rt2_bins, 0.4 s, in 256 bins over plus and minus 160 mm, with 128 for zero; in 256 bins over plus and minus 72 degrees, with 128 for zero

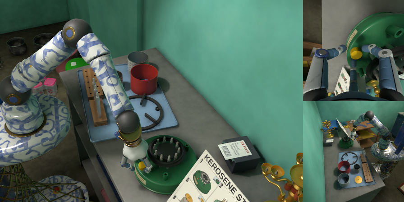R 462 -282 82, 17 0 -99, 98 3 17, 43, tips 0 -28 147, 26 17 146, -25 14 147. Base. Camera 284 -960 1052, 22 70 -68, 96 -26 4

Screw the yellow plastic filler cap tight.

0 132 127 129 128 138 163 186 128 130 128 126 127 128 129 128 129 128 128 128
